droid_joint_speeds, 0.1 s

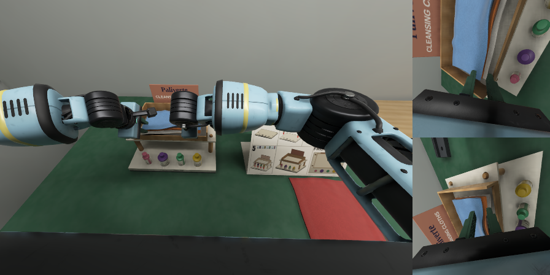R joints 110 4 -94 89 -125 84 -2, 554 61 998, 57 1 -82, -82 -1 -57, 25. L joints 117 55 -103 118 56 -68 -18, 549 253 999, 58 0 -81, -81 0 -58, 24. Torso joints 457. Base. Camera 162 2 1371, 67 1 -74, 2 -100 0

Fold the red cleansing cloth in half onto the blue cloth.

[0.07, 0.02, 0.07, 0.14, 0.07, 0.12, 0.05, 0.75, 0.09, 0.06, 0.06, 0.16, 0.08, -0.14, 0.02, 0.74, 0.000, 0.000, 0.000, 0.00]
